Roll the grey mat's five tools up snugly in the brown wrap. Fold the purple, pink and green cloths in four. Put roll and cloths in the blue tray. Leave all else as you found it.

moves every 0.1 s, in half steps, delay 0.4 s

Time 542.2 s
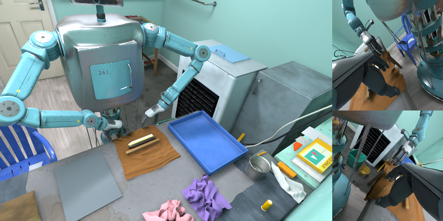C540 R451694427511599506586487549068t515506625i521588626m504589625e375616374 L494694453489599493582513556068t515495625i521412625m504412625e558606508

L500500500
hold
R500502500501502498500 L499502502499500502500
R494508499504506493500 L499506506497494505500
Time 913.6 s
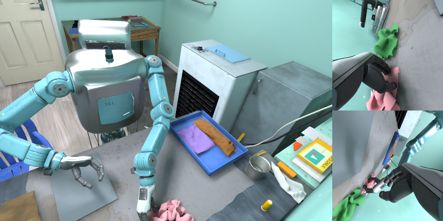C540 R448671345568537437568499573026t515526624i521568625m504568625e337657389 L505700328544588481528507596035t515478624i521428626m504428625e509652429

Lt501494500i500507500m500505500
Li500508499m500505500
Lt500495500i500508499m500505500
Lt500495500i500508499m500505500
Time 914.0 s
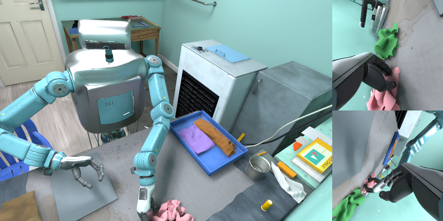C540 R448671345568537437568499573026t515526624i521568625m504568625e337657389 L505699328544588481528507596028t515475625i521433626m504432625e510652429

Lt500494500m500505500
Lt500494500i500507500m500505500
Lt500494500i500506500m500505500
Lt500494500i500508499m500506500
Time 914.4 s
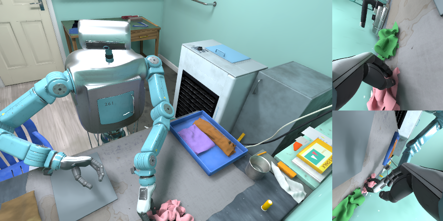C540 R448671345568537437568499573026t515526624i521568625m504568625e337657389 L505699327544588481528507596015t515469625i521440626m504438625e510652429

Lt500493500i500508498m500506500
Lt500492500m500506500
Lt500495498m500501499
Lt502485495i499511496m501506498
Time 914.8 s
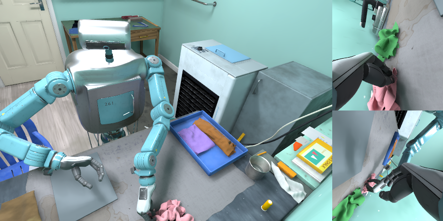C540 R448671345568537437568499573026t515526624i521568625m504568625e337657389 L505699327544588481528507596002t515462625i521446627m504445626e510652429

Lt503475491i498517493m501509496
Lt503469488i497520491m501511495
Lt504469488
Lt504476492i501516494m500507496
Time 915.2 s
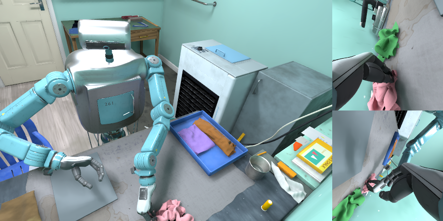C540 R448671345568537437568499573026t515526624i521568625m504568625e337657389 L505699327544588481528507596000t514461626i522448626m504449626e510652429

Lt503474491i499517493m500508496
L500504500t504472489i497518492m500509495
Lt504469487i497519491m501510494
L500502500
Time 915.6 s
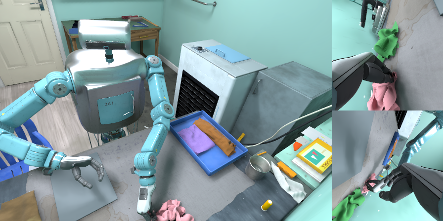C540 R448671345568537437568499573026t515526624i521568625m504568625e337657389 L505699328544588481528507596000t514460626i521449626m505450626e510652429

L499494502m503509495
L501482503e513490501
L501472503t503473490i497518492m502508496e519484499
L500472504t502480494i498514495m499507497e519482499
L501474503t501483494i498512495m499506497e516484500
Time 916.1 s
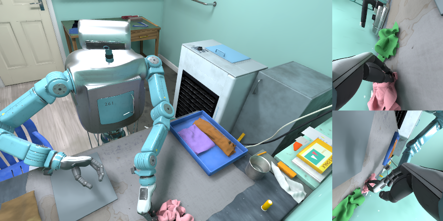C540 R448671345568537437568499573026t515526624i521568625m504568625e337657389 L505699327544588481528507596000t514460626i522449626m502452625e510652429

L501474503t501483494e513484498
L501484503
hold
Li497510496
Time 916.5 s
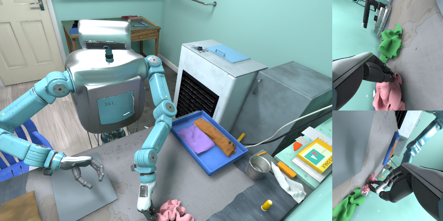C540 R448671345568537437568499573026t515526624i521568625m504568625e337657389 L506695328544588481528507596000t515459626i523449626m505451626e513649429

hold
hold
L503478504495500504500e525490505
L506454510492502507500e546482512
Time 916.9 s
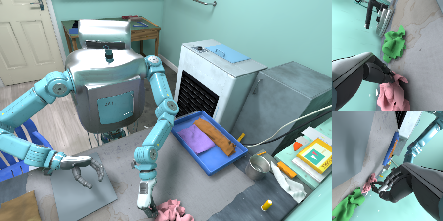C540 R448671345568537437568499573026t515526624i521568625m504568625e337657389 L506691329544588481528507596000t515461626i523451625m504452626e515647429

L508440514490502510500e554484519
L505438519489504512500e552490522
L506434522489504512500e551492524
L506432522489504512500t502480494e546490524
L506434526490504513500e542490524
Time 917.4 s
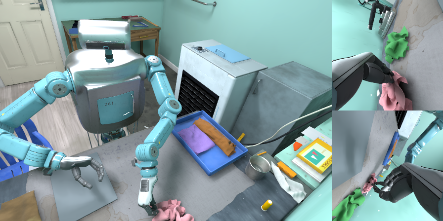C540 R448671345568537437568499573026t515526624i521568625m504568625e337657389 L506687329541588478528511595000t514461626i523451625m504452626e520646430

L505436528490506513500t502481494e541490525
L505434532490506513500
L503432539492508514500
L501432544493510517500e536498530
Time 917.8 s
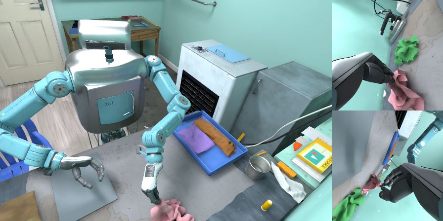C540 R448671345568537437568499574026t515526624i521568625m504568625e337657389 L507673333533589469529521593000t514461626i523451625m504452626e530644435

L499434547493510517500t502479493i497512495m500506497
L498438549496510516500t502476492i497513495m501507497
L497440551497510514500t503474491i497515494m501507496
L495442554497510514500t503472490i497516493m501508496
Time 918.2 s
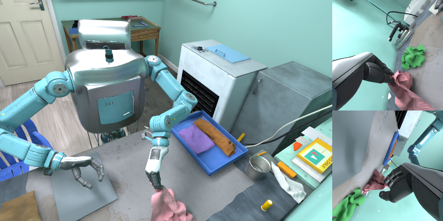C540 R448671345568537437568499574026t515526624i521568625m504568625e337657389 L507659340523590462531530590000t514461626i523450625m504452626e539642441

L494444556497510514500t504470488i497518492m500509495
L490448554498510512500t504469487i497519491m501509495
L489452551499508511500
L487456552500508509500t504472489i497517492
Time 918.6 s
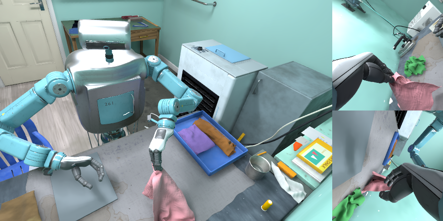C540 R448671345568537437568499574026t515526624i521568625m504568625e337657389 L506645350509590457534538586000t514461626i522450626m504452626e546641447

L486458554500508509500t502479493i497513495m500506497
L486462554500508509500t501482494i497511495m499505497
L484464553498508508500
L484470548500506504500
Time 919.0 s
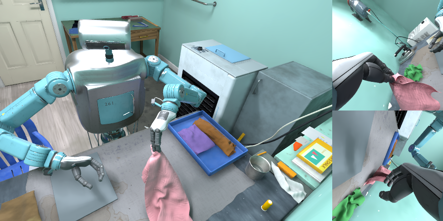C540 R448671345568537437568499574026t515526624i521568625m504568625e337657389 L504634362498589455536543583000t515460626i523450626m505451626e551639453

L485476542500504504500i498512496
L491486525501504503500
hold
hold
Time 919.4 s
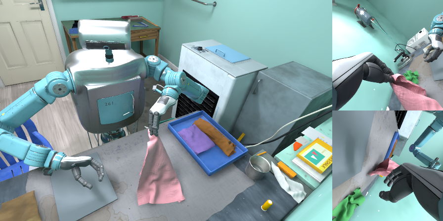C540 R448671345568537437568499574026t515526624i521568625m504568625e337657389 L501627372491588454538546581000t514460626i522449626m504451626e555637458

hold
hold
R500496500 L500496500
R500484500e507504508 L499484502e496486503
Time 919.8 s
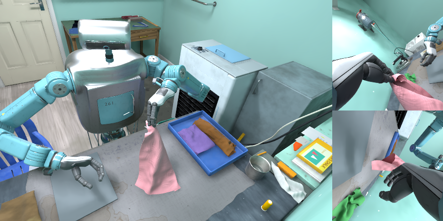C540 R448671345568537437568499573026t515526624i521568625m504568625e337657389 L498622379487588454539547579000t514460626i522449626m504451626e556636459

R499470502e510502515 L499470502e493474505
R499458502e512492516 L498458503e489464508
R499450502e512480511 L499450502e488458505
R501444498e511474509 L500444500e486452504
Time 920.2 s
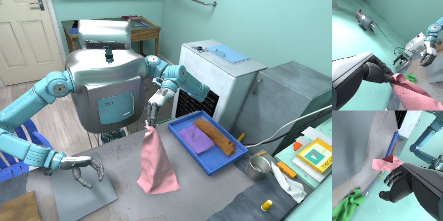C540 R448671345568537437568499573026t515526624i521568625m504568625e337656389 L498622379487588454539547579000t514460626i522449626m504451626e556636459

R500448500e509470508 L500448500498498499500e488454505
R500454500e507468508 L500454500e489456508
R500458500e507468508 L498458499500500500500e491458508
R500458500e507468508 L500460500e491458508
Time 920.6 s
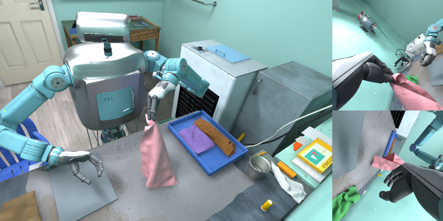C540 R448662346568537437568500574026t515526624i521568625m504568625e340655392 L498613380487588454539547579000t514460626i522449626m504451626e554628460

R500456500e507466508 L500456500e490458506
R500458500e507466508 L500456500e490458506
R500458500e508464507 L501458498e490458506
R500456500e506464506 L501456498e490458506
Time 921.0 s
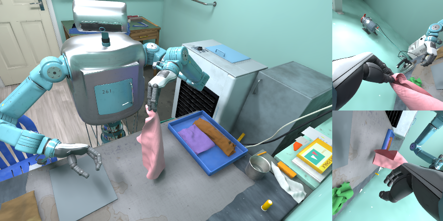C540 R448652345568537437568499573026t515526624i521568625m504568625e342648393 L498603380488588454539547579000t514460626i522449626m504451626e551618462

R501456498e506464506 L501456498e491458504
R501460498e508466507 L501460498e491460504
R500466500e508468509 L501466498e492464507
R500474500e508472511 L501474498e492472507
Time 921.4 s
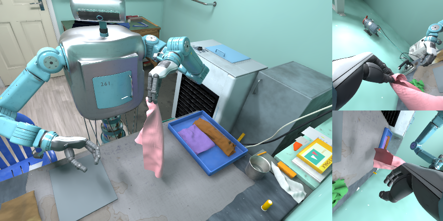C540 R448643346568537437568499574026t515526624i521568625m504568625e343641394 L498594380488588454539547579000t514460626i522449626m504451626e549609463

Re507486508 L501488498e494488503
hold
L503500499502500501500
hold
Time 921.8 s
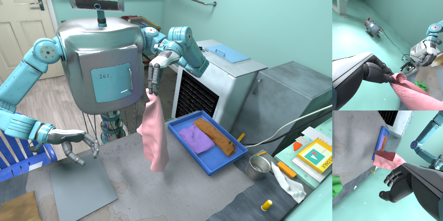C540 R448634345568537437568499574026t515526624i521568625m504568625e345633396 L498585379488588454539547579000t514460626i522449626m504451626e547601464

L499498502
hold
hold
hold
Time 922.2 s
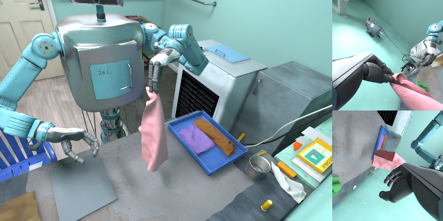C540 R448633345568538437568499573026t515526624i521568625m504568625e346632397 L498584379488588454539547579000t514460626i522449626m504451626e546599464

L500498500
hold
hold
hold
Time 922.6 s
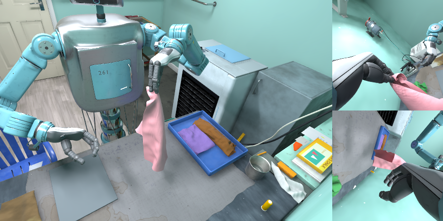C540 R448633345568537437568499573026t515526624i521568625m504568625e346632397 L498584379487588454539547579000t514460626i522449626m504451626e546599464

hold
hold
hold
hold
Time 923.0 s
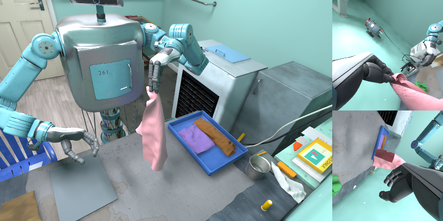C540 R448633345568537437568499573026t515526624i521568625m504568625e346632397 L498584379487588454539547579000t514460626i522449626m504451626e546599464

hold
hold
hold
hold
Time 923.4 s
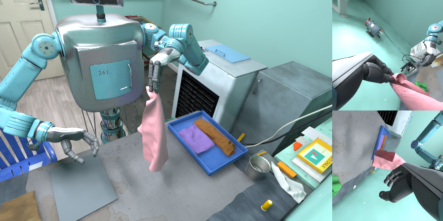C540 R448633345568537437568499573026t515526624i521568625m504568625e346632397 L498584379487588454539547579000t514460626i522449626m504451626e546599464

hold
hold
hold
hold
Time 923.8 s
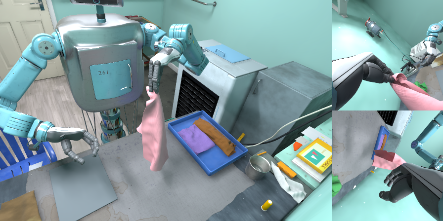C540 R448632345568537437568499573026t515526624i521568625m504568625e346632397 L498584379487588454539547579000t514460626i522449626m504451626e546599464

hold
hold
hold
hold
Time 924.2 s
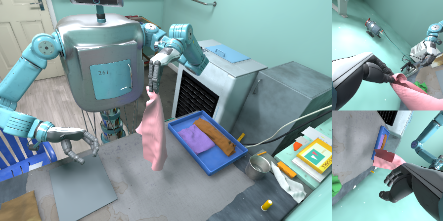C540 R448632345568537437568499573026t515526624i521568625m504568625e346632397 L498584379487588454539547579000t514460626i522449626m504451626e546599464

hold
hold
hold
hold
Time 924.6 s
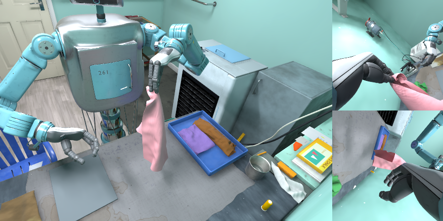C540 R448632345568537437568499573026t515526624i521568625m504568625e346632397 L498584379487588454539547579000t514460626i522449626m504451626e546599464

R501502498509506496500t500498500i500502500m500502500 L500496500500494500500
R505506496520512493500 L499492502500486500500
R506510494531518490500 L499488502500478500500
R507512495537522487500 L501486503500474500500
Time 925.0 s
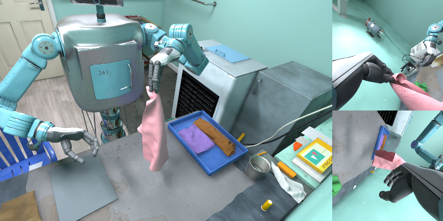C540 R448632345568537437568499573026t515526624i521568625m504568625e346632397 L498584379487588454539547579000t514460626i522449626m504451626e546599464

R507514495540524486500 L501484503500472500500
R507514495540522486500 L500486504498470499500
R508514493543520485500 L500484504498470499500
R508512493543520485500 L499486502500472500500
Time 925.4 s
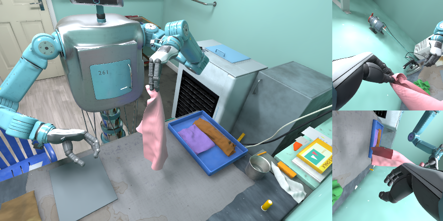C540 R449634344564544437574484565030t515524624i521569625m504569625e347633398 L499582379493588453529547583000t514460626i522449626m504451626e546598464

R507512495543518485500 L499486502500474500500
R509512496545518486500 L501486503500474500500
R509512496545516486500 L501486503500474500500
R511510497544516483500 L501486503501474498500
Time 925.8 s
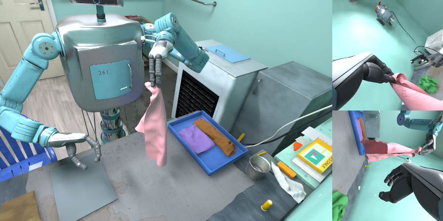C540 R451638343560556443580459544030t515524624i521569625m504569625e348636400 L499579380503588452511547588000t514460626i522449626m504451626e545594461

R509510496544514483500 L501488503501474498500
R508510498546514484500 L501486503500476500500
R508510498546512484500 L502488501500476500500
R509510500547510483500 L500488500500478500500
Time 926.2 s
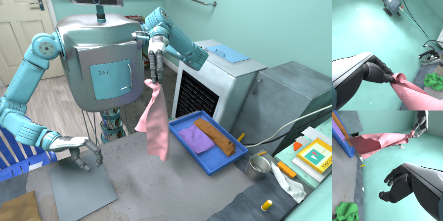C540 R453641343560566455578440517030t515524624i521569625m504569625e351639401 L500576381512588454494547588000t515460626i522449626m504451626e542589457

R508510502545508482500 L499488502500478500500
R510510503543508481500 L501488503500478500500
R513510505542504478500 L501488503500478500500e487468490
R517510507543500473500 L501490503500480500500e492458498
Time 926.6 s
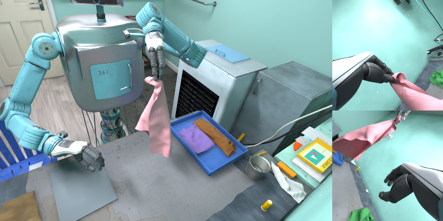C540 R455643343565571472571430488030t515524624i521569625m504569625e354642403 L500573381520588457478547586000t515460626i522449626m504451626e539584453

R517510510542498471500 L503490502500480500500e493456501
R521510512540498470500 L503490504500482500500e491462500
R523510513538498469500e524516514 L501490503500484500500e489470496
R523512513537496468500e551530531 L502492501501486498500e487474495
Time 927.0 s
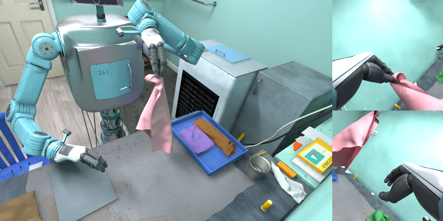C540 R457645345575565492559428462030t515524624i521569625m504569625e357645405 L501571382526588460465547581000t515460626i522449626m504451626e535579450

R522512510537496468500 L502492501501486498500e487476495
R526512515537496468500 L502494501500488500500e492482498
R524510514537496468500 L502494501500492500500
R523510515538496469500 L500498500500494500500e495482502
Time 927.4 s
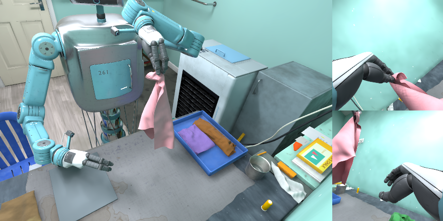C540 R462646348588547510543431442030t515524624i521570625m504569625e364650409 L501569382531588464455547576000t515460626i522449626m504451626e533571450

R524510514538496469500e532510520 L500498500e501480507
R524510514539496471500e529508518 Le502482508
R523510515539496471500e535508524
R524510518540498470500e540508532
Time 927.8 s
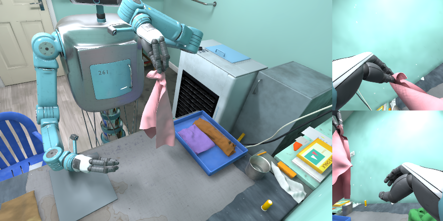C540 R468647351596519522529440426030t515524624i521570625m504570625e377655417 L502568383534588467449547572000t515460626i522449626m504451626e531567449

R524510518540498470500e540506534
R524510518541496472500
R523510520541496472500
R525510521539496471500e534502533
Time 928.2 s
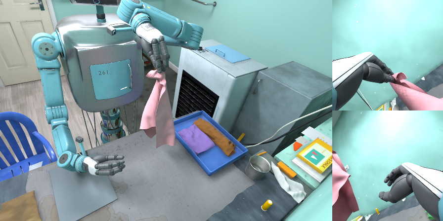C540 R473648354596491527520458412030t515524624i521570625m504570625e384657421 L502567383535588467449547572000t515460626i522449626m504451626e531564450

R525508521539498471500e526502526
R524508523539498471500e519500524
R524508523539496471500e517500523
R520506518532496476500e515500518
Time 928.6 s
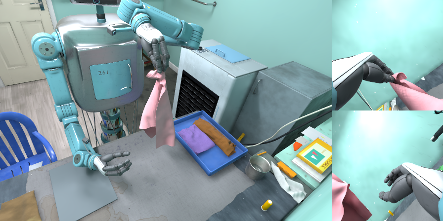C540 R478649358590463522516482403030t515524624i521570625m504570625e393658429 L502567383535588467449547572000t515460626i522449626m504451626e531564450

R510502510516498488500e508500509
hold
R500500500500500500500
hold
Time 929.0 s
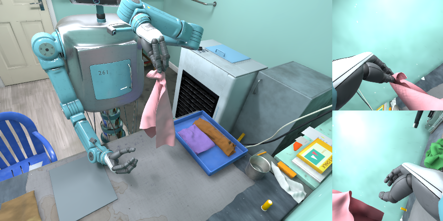C540 R482650362580441510517506402030t515524624i521570625m504570625e397659434 L502567383535588467449547572000t515460626i522449626m504451626e531564450

hold
hold
hold
hold
hold
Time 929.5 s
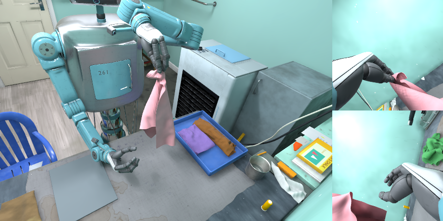C540 R483650363578438508518510402030t515524624i521570625m504570625e399659435 L502567383535588467449547572000t515460626i522449626m504451626e531564450

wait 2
R504500497500494500500
R507500495499488497500e493498468
R512500495497484496500e492494454
R516502495497480496500e501490453
R524502502497476496500
R534502510497474496500
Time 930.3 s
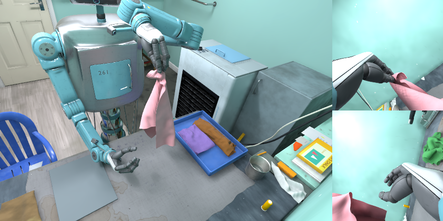C540 R483650363577438510521510403030t515524624i521570625m504570625e398658434 L502567383535588467449547572000t515460626i522449626m504451626e531564450

R540502515497474496500
R545500518497476496500
R545500523497478496500
R542500524497480496500e537474463
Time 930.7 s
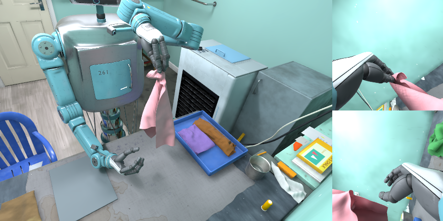C540 R488650363573435523536507407030t515524624i521570625m504570625e399657425 L502567383535588467449547572000t515460626i522449626m504451626e531564450

R534500521499486497500e529476468
R528498516498490499500e524480481
R526496519498492499500e525486493
R528496520498494499500
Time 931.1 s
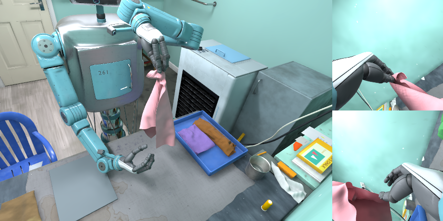C540 R496650368565434536551504414030t515524624i521570625m504570625e407652417 L502567383535588467449547572000t515460626i522449626m504451626e531564450

R525496521500494500500
R522496517500494500500
R514496512
hold
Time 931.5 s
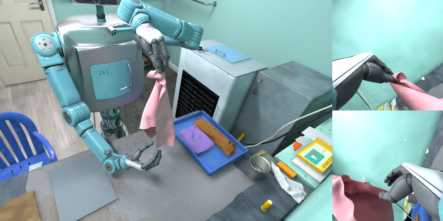C540 R502650372562433541557503418030t515524624i521570625m504570625e412648412 L502567383535588467449547572000t515460626i522449626m504451626e531564450

R500502500
hold
hold
Rt500503500i500498500m500497500
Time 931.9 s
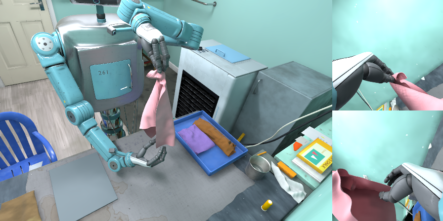C540 R506649375560433543560502420030t515524624i521570625m504570625e416646412 L502567383535588467449547572000t515460626i522449626m504451626e531564450

Rt500505500i500496500m500495500
Rm500495500
Rt500504500i500496500m500495500
Rt500504500i500496500m500495500
Ri500496500m500495500
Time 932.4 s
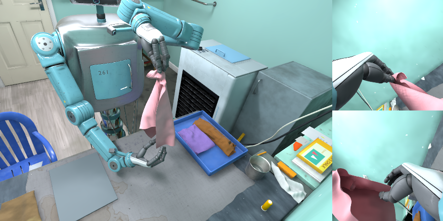C540 R506649375560433543560502420030t515524624i521569625m504569625e417646412 L502567383535588467449547572000t515460626i522449626m504451626e531564450

Rt500503500i500496500m500494500
Rt500504500i500496500m500494500
Rt500504500i500496500m500494499
Rt500504500i500496500m500494499
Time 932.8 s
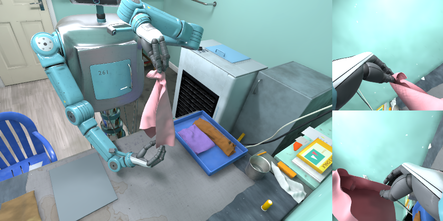C540 R506649375560433543560502420018t515530624i521564625m504562626e417646412 L502567383535588467449547572000t515460626i522449626m504451626e531564450

Rt500504500i500496500m500495500
Rt500504500i500496500
Rt500504500i500495500m500495500
Rt500504500i500495500
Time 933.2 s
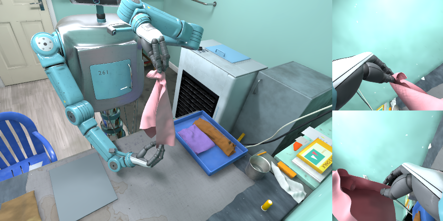C540 R506649375560433543560502420007t515535624i521559625m504555625e417646412 L502567383535588467449547572000t515460626i522449626m504451626e531564450

Rt500504500i500495500
Rt500506500i500494499
Rt500507499
Rt500505499i500496499
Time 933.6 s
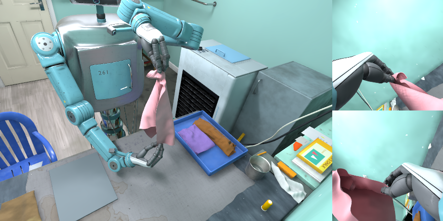C540 R506649375560433543560502420000t515539624i521554625m504550625e417646412 L502567383535588467449547572000t515460626i522449626m504451626e531564450

Rt501513495i499491496m501495497
Rt502521491i498485494m501492496
Rt502527488i498482492m501490495
hold
